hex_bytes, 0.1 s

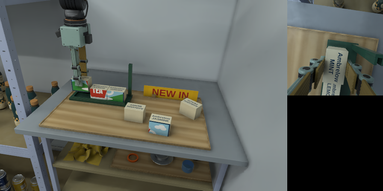R -269 407 879, 0 100 -1, 14 1 99, 49. Camera 520, 2 48 88, 100 -5 0

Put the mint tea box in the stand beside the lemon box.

800803822800800800B9E
